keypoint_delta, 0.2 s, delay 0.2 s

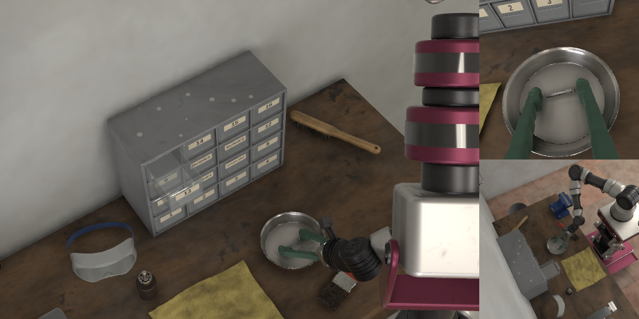R 116 1671 1016, -50 66 56, 74 0 67, 54. Camera 1702, -1 80 61, 100 1 0

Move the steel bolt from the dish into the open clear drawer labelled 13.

R501496505501500497492501494
